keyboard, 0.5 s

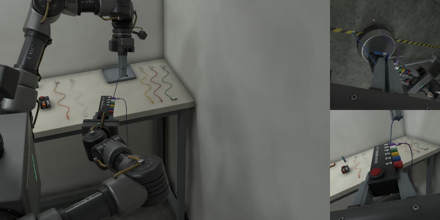R -205 996 1458, 0 17 99, 100 1 0, 36. L -151 926 1618, -1 89 -45, 41 -40 -82, 3. Camera 1175, 0 55 83, 100 1 0

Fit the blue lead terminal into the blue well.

R> x36 L> d51 f16 s105 k12 q33 j24 x3
